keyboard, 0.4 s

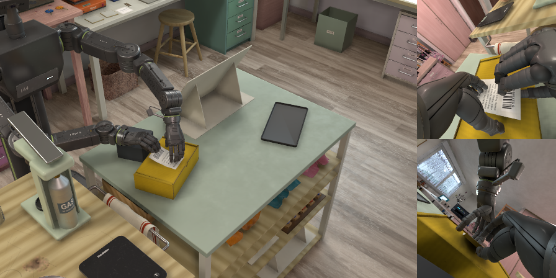R -185 1122 1337, 72 65 -24, 61 -76 -21, 20, tips 13 23 104, 18 55 105, 3 55 106, -10 56 102, -23 58 92. L -132 1136 1337, -12 99 6, -31 -10 95, 70, tips 13 2 104, 18 -80 105, 4 -81 105, -10 -81 102, -23 -80 89. Base. Camera 2027, 1 62 78, 100 -1 0

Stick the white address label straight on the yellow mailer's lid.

R> a16 r3 s6 i1 q1 j2 L> middle -1 -1 1
